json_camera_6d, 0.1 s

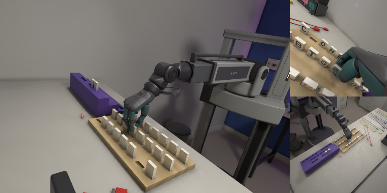R -41 108 667, -20 93 30, -78 4 -63, 5, tips 16 38 121, 23 59 122, 6 57 123, -8 29 70, -16 30 60. Base. Camera 1200, 17 -93 -33
{"arm": {"position": [-0.041, 0.108, 0.667], "rotation": [0.598, 0.361, -0.716, -0.776, 0.039, -0.629], "gripper": 0.005, "thumb": [0.016, 0.038, 0.121], "index": [0.023, 0.059, 0.122], "middle": [0.006, 0.057, 0.123], "ring": [-0.008, 0.029, 0.070], "little": [-0.016, 0.030, 0.060]}, "base": [0.000, 0.000, 0.000]}

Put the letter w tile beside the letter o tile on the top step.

{"arm": {"position": [-0.037, 0.080, 0.658], "rotation": [0.597, 0.362, -0.716, -0.777, 0.038, -0.629], "gripper": 0.000, "thumb": [0.018, 0.053, 0.115], "index": [0.023, 0.055, 0.121], "middle": [0.005, 0.047, 0.118], "ring": [-0.008, 0.028, 0.067], "little": [-0.015, 0.031, 0.059]}, "base": [0.000, 0.000, 0.000]}
